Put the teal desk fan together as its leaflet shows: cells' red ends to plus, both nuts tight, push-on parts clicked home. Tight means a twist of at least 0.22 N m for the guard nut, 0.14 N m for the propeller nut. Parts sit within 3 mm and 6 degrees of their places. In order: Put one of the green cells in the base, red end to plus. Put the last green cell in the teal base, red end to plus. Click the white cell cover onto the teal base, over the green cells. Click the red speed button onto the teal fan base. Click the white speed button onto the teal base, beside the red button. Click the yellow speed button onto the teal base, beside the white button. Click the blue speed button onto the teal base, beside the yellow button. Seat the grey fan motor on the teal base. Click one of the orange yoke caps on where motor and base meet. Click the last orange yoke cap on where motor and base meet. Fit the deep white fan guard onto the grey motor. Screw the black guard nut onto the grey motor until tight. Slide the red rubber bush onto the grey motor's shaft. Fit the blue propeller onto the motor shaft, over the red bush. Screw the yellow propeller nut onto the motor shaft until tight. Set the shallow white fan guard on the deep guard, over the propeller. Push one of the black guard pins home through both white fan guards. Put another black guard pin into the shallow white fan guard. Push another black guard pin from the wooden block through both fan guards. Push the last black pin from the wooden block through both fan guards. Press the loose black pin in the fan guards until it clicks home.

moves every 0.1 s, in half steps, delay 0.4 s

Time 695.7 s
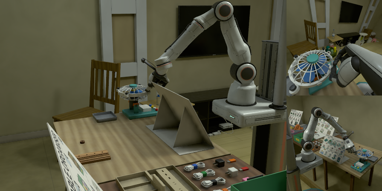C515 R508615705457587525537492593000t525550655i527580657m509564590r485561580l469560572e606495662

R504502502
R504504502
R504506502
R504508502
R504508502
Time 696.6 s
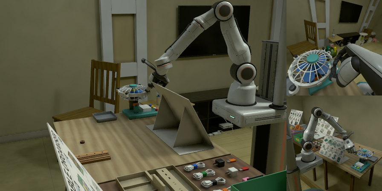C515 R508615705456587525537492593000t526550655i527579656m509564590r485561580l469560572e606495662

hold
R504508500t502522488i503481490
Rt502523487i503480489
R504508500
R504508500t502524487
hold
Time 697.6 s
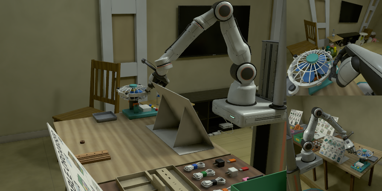C515 R509615705456586525537493593000t527550655i526580656m509564590r485561580l469560572e605496662

R502510500
R502512502
hold
R502512502
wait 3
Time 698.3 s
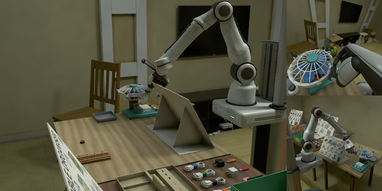C515 R508616705456587525537493593000t527550654i526579656m509564590r485561580l469560572e605496662

hold
hold
R500506502
R500508502
R500510502t501523487
R500512502
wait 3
R500506502
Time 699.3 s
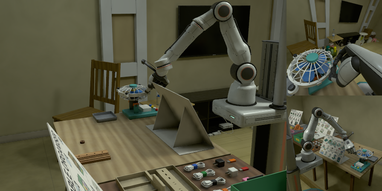C515 R508617705456586525537492592000t527550654i526580656m509564590r485561580l469560572e604496662

R500502502
R502500502
R502496500
hold
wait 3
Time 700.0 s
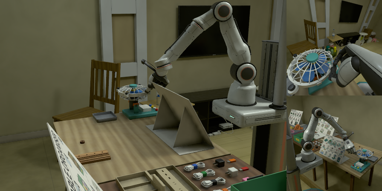C515 R508617705456587525537492593000t527550654i526579657m509564590r485561580l469560572e605496662

Rt500523487
hold
hold
hold
R504500500t501518491i503484492
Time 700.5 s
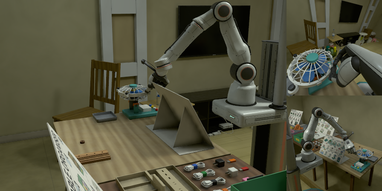C515 R508616705457587525537492592000t527550655i526579657m509564590r485561580l469560572e605496662

Rt500506497i501494497
Rt500499500i499500500
Rt500499500i499502500
Rt500498500i499502500
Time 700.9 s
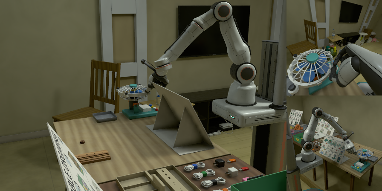C515 R508616705457587525537492592000t526550655i526580657m509564590r485561580l469560572e605496662

Rt500498500i499502500
Rt500494500i499507500m500499502r500499502l500499502
Rt499490501i498512499m500499508r500500505l500500504
Rt499490501i499508499m500499508r500498505l500498505
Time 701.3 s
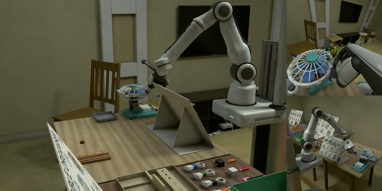C515 R509616705457587525537492592002t525549655i526581657m509564590r485561580l469560572e605496662

Rt499496500m500500509r500497509l502497508
Rt500502499i500499500m500500508r500498507
R502492502r500499507l500500504
R502484502t500503500r500500503l500500503
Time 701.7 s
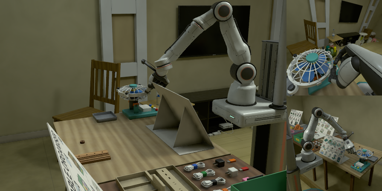C515 R509616705457587525537492592011t525543655i525588657m509563593r485560582l468559574e605496662

R502480500m500500502r500500502
R502480500r500500501
R500488500l501499501
R500496500
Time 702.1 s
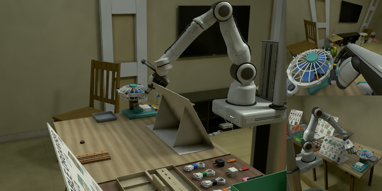C515 R509616705457587525537492592015t525541654i524592656m509562603r486558591l469556582e605496662

hold
hold
R502492502500498500500
R499482508498492498500
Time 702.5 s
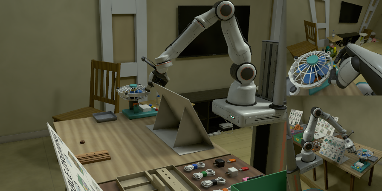C515 R509613705457587525537492592013t525542655i524591657m509562605r486557593l469556585e607495662

R497468520498480496500
R494454534499466492500
R491442545497454488500
R486438553497444488500
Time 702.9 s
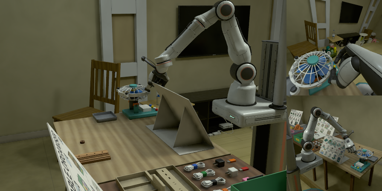C515 R508612706457587524536492593013t525542655i524591657m509562605r486557594l470555585e608495662

R486448555499442486500
R486462553501444486500
R487478545503452490500
R487488537504460494500
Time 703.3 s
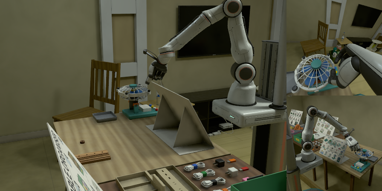C515 R506602713458590509507493599013t525542655i524591657m509562605r486557594l470555585e619491665

R490494529504464494500
R490498529504466494500
R492500527502470494500
R492504525502474494500
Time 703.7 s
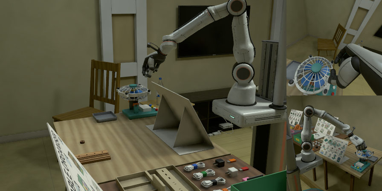C515 R503596722466594494468494594013t525542655i524591657m509562605r486557594l470555585e627490668

R492504524504476496500
R493504520504476496500
R495506520502476496500
R495512520502476498500
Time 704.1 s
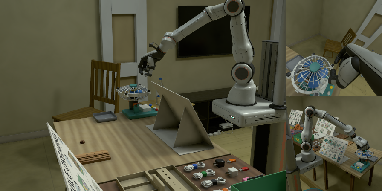C515 R501596728474596489445495583013t525542655i524591657m509562605r486557594l470555585e625490671

R492516522504476498500
R492516522504476496500
R492518522504474496500
R490524523506470496500
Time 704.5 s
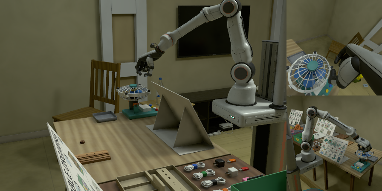C515 R499598733480597487429495570013t525542655i524591657m509562605r486557594l470555585e620492676

R490530523506466496500
R490532525506466496500
R492526522506474498500
R495516514504482500500
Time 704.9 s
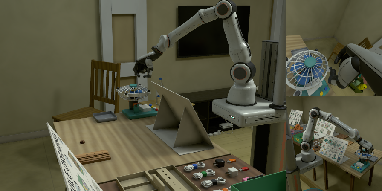C515 R497602739486598487416495554013t525542655i524591657m509562605r486557594l470555585e614494682

R498506506502490502500
hold
hold
hold
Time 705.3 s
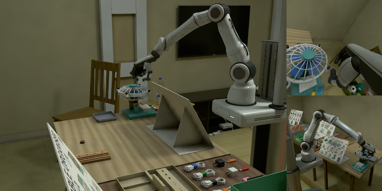C515 R495608743491599489407495535013t525542655i524591657m509562605r486557594l470555585e608498688

hold
hold
hold
R504500496
